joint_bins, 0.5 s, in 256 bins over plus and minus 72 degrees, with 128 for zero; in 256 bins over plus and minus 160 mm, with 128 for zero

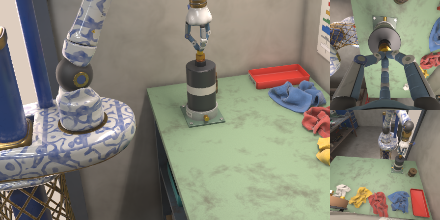R joints -20 22 3 90 -1 66 50, 501 185 282, 2 1 -100, 90 -44 1, 4, tips 0 -9 146, 10 5 147, -9 5 146. Torso joints 587. Base. Camera 115 -1350 926, 14 86 -49, 98 -19 -7

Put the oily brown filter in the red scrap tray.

127 134 132 114 126 136 112 68 128 106 129 150 140 131 108 139 131 128 128 128 128
